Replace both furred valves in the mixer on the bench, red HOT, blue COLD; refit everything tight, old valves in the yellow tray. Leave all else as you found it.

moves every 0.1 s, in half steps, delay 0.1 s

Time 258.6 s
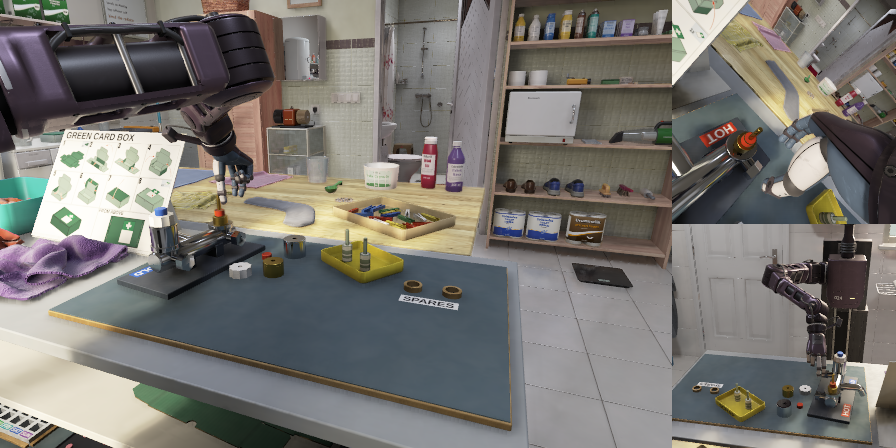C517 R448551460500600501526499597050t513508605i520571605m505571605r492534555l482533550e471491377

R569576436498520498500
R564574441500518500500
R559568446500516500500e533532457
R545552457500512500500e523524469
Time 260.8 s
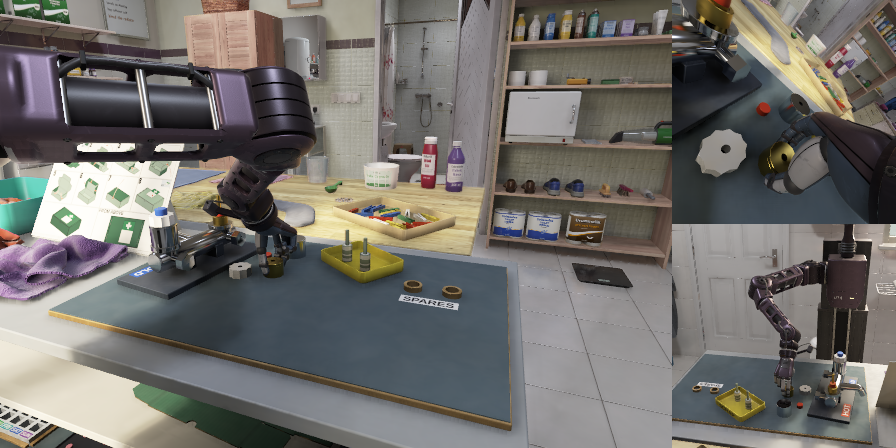C517 R470581441500600500542500591035t513515604i520563605m506563605r492534554l482533549e482506363

R496488501t501518496i499491499m499490498l501500498
R494472503r500500498
R484446513500494500500i499490498r500500498l500500498
R466424525500486500500r500500498l500500498
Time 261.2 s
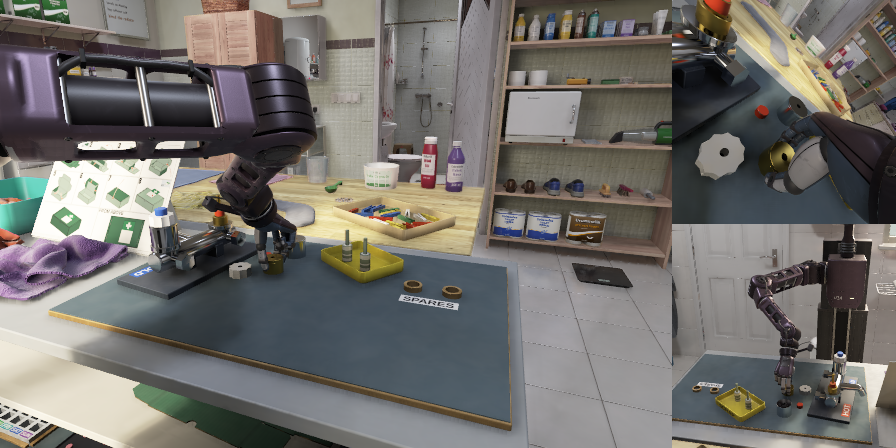C517 R469576442500600500541500591034t513515604i520562605m505562605r492534552l483533547e483504363

R451408540500478500500e484444521
R441404546500474500500i499491498r499500498l500500498
R437404553500472500500
R433404555500472500500
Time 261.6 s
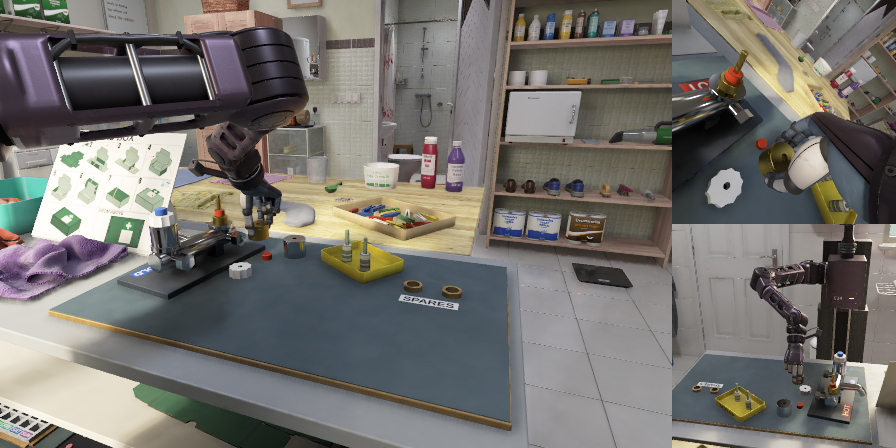C517 R460561449500600500529500596034t513515604i520562605m505562605r492533550l482533545e480496367

R431408556500472500500r500501499l500501499
R429412556500472500500
R429418556502472500500
R433432553502476500500e449478544
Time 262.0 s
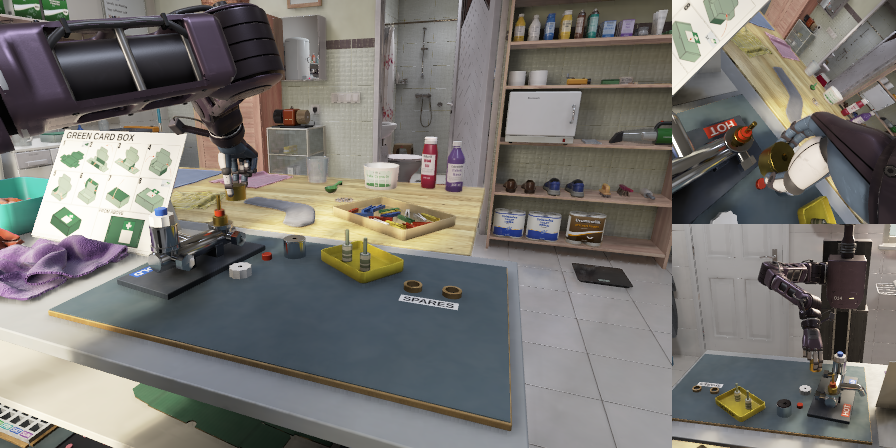C517 R448544460500600499510501599034t513515604i520562605m505562605r492534548l482534544e473489374

R445450543502484500500t500518496r500501499l500501499e453480540
R457468533500492500500
R473484519500496500500
hold
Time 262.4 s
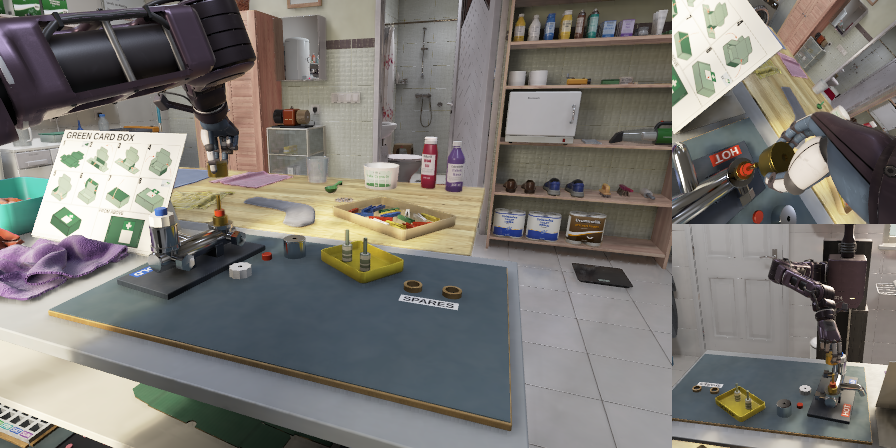C517 R438535469500600500500500600034t512515604i520562605m505562605r492535547l482535543e462485383

hold
Rr500501499
hold
R496502499
R496514501
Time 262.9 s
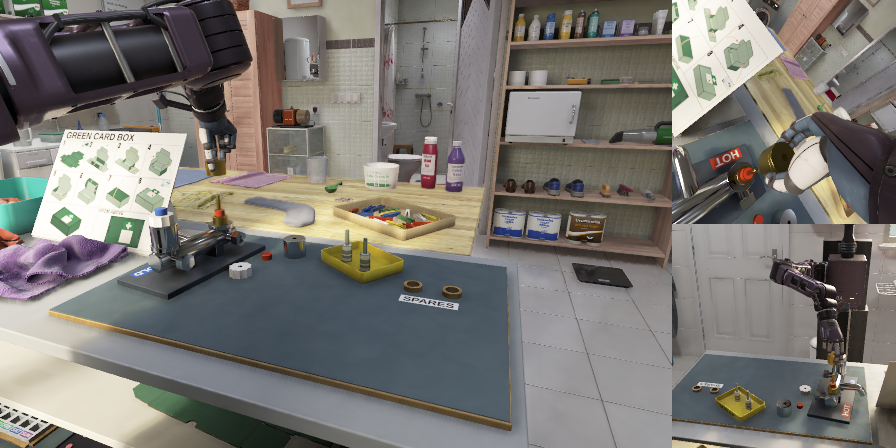C517 R437535469500600500500500600034t512515604i520562605m505562605r492536547l482535543e462486383

R498530500500500498500
R498542498
R498550498
R498554498
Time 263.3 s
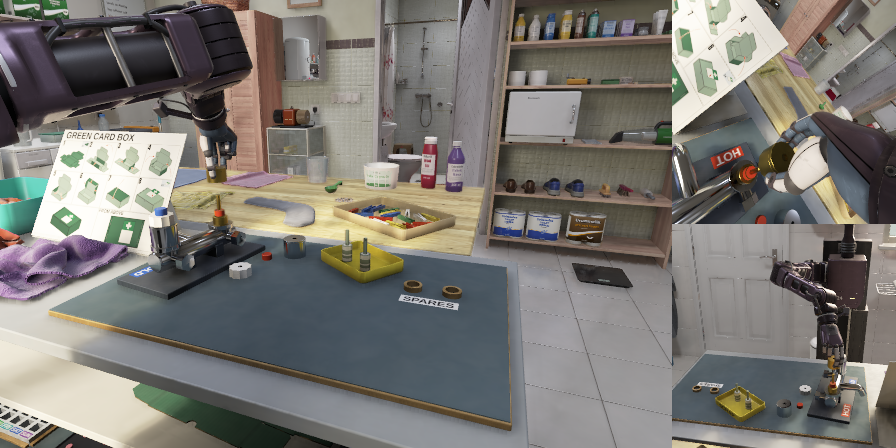C517 R437541469501600500500500600034t512515604i520562605m505562605r492536547l482535543e462489384

R498552498
R498542498
R498530498
R498520498
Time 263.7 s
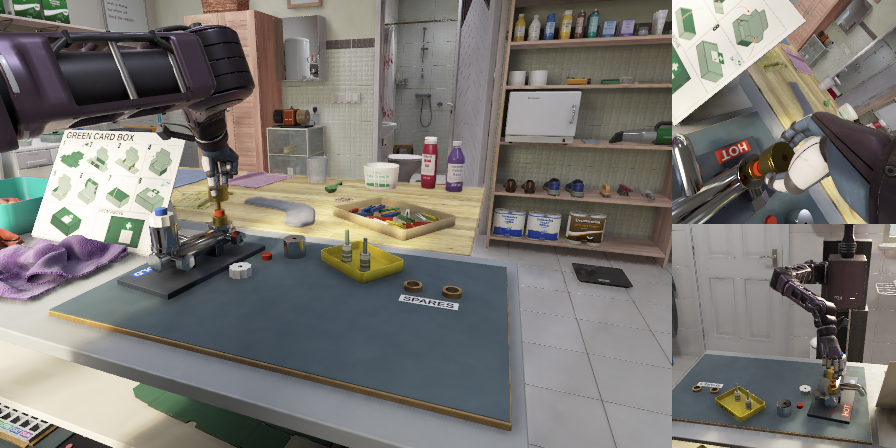C517 R437551469500600500500500600034t512515604i520562605m505562605r492536547l482535543e462494384

R498514498
R498514498
R498514498
R498508498
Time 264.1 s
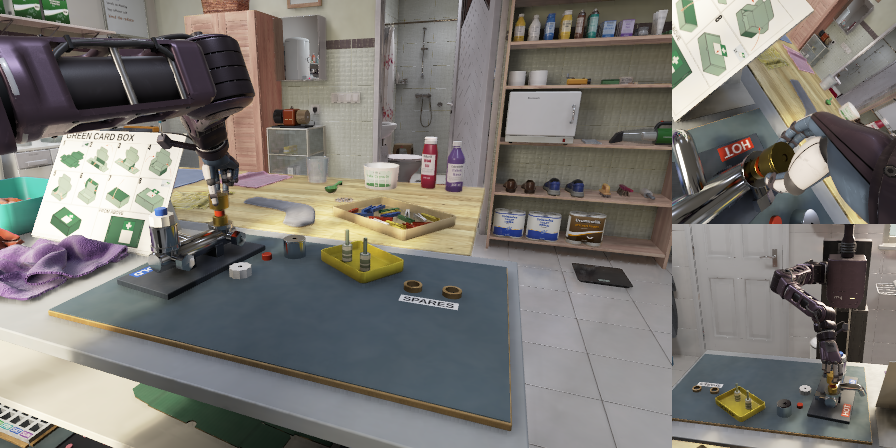C517 R437554469501600500500500600034t512515604i520561605m505562605r492536547l482535543e462496385

hold
hold
hold
R498510498
R498520498e496504503
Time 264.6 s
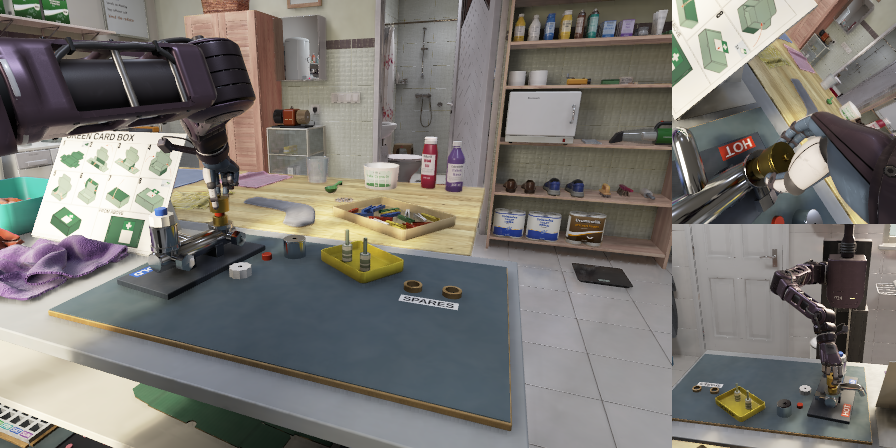C517 R437555469501600500500500600034t512515604i520561605m505562605r492536547l482535543e462497385

R498526498
R498520498500506500500
R498512498500540500500
R498510498500576500500
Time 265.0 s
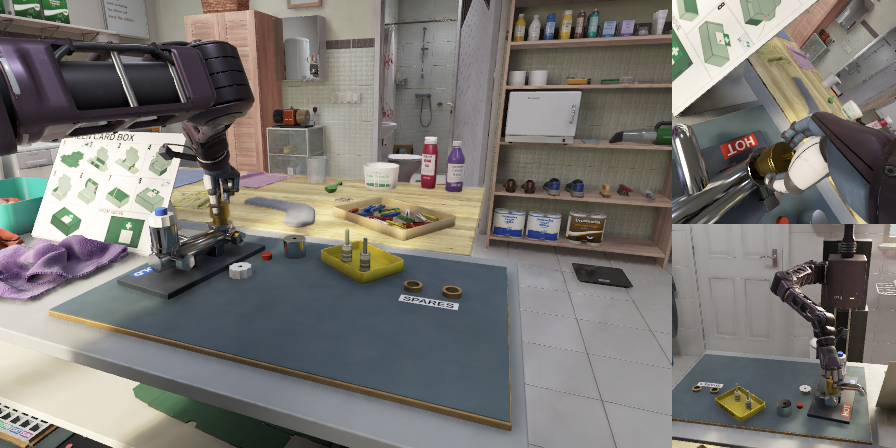C517 R437559469500600500503500600034t512515604i520561605m505562605r492536547l482535543e461497386

R498510498500602500500
R498504498500612500500e430500540
R500504498500614500500
R498504498500610498500t502514498i499493499m501492498e400516543
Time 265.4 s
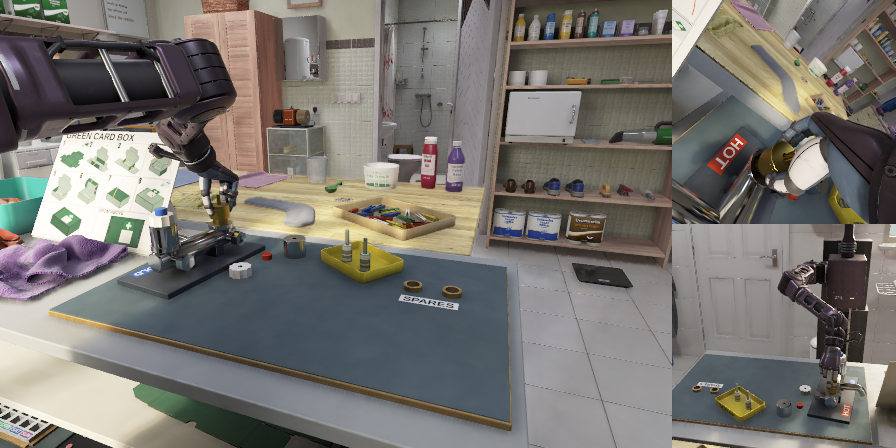C517 R437559469499600500562500578034t512515604i520562605m505563605r492536547l482535543e449497392

R497504496500576498500t501506499i499497499m500497499
R497502496498538498500t500499500i500501500m500501500
Rt500497500i500503500m499503500
R499502496500500500500t500495500i500505500m499505500
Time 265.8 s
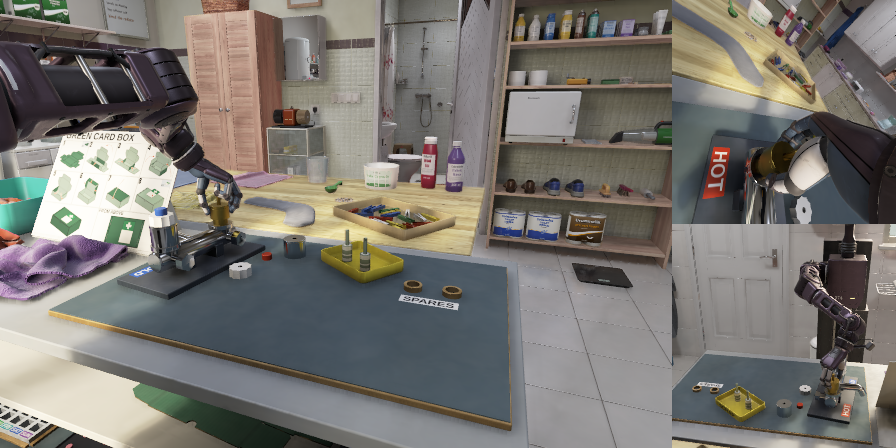C517 R437559469500600500589500545037t511514604i520563605m505564605r492536547l482535543e440499396

R497500496500478500500t501485500i500516500m500516500r500498502l500500501
R498498498500454500500t501477499i500523500m500524500r500498505l500498505e543478482
R500498498500438500500i500518500m501519500r500499504l500499503
R500498498500434500500i500509499r500501504l501498503
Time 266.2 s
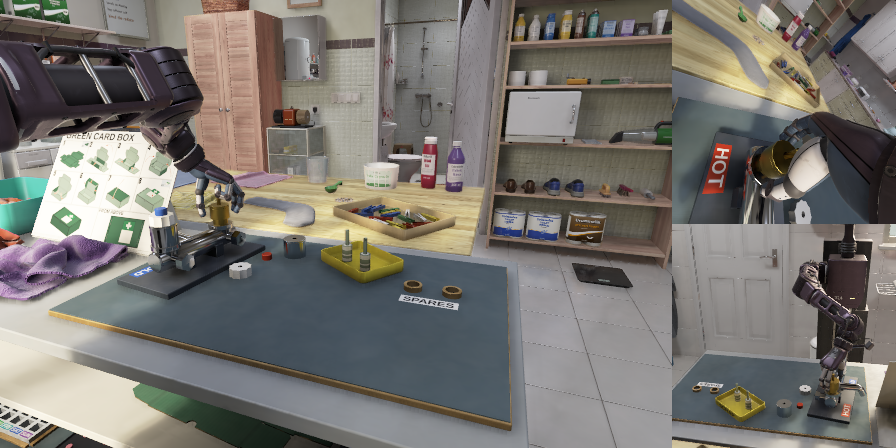C517 R437560469500600500580500560076t512495604i520584606m505584606r492534550l482534546e446496394

R503498506500446500500i500503499r500500504l501499502
R505500513500462500500l501499502
R507502517500476500500
R507502515502482500500r500500501l500500501
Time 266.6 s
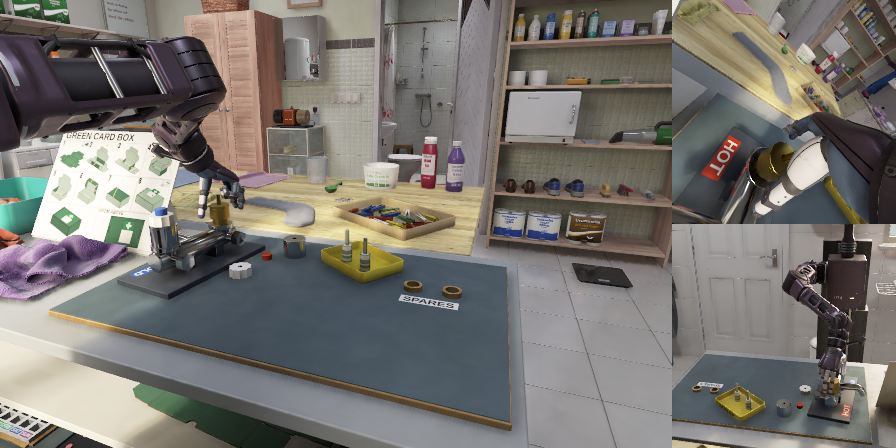C517 R438560470500600500556500583080t512489603i520588605m505589606r492534554l482532548e452496391

R506500509502488500500l500500501
hold
Rl500500501
hold
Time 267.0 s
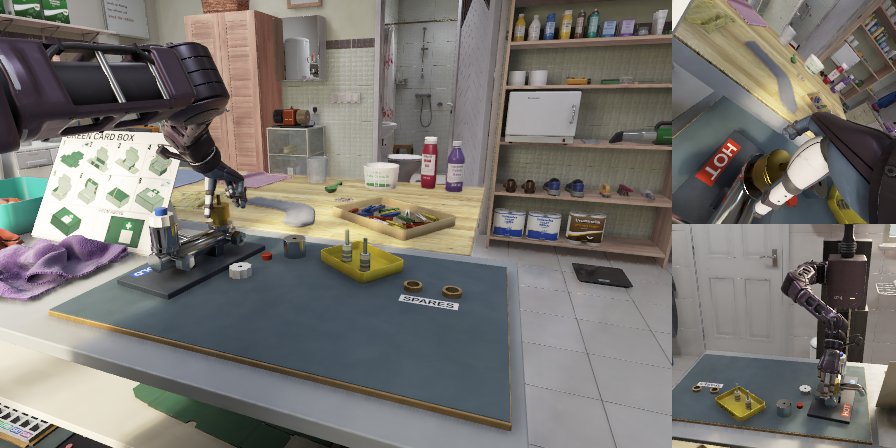C517 R440560472500600500550500587080t512489603i520588605m505589606r492534555l482532549e452497391

hold
R502494510
R504490522
R497492529
R486496531500500500500t501503501
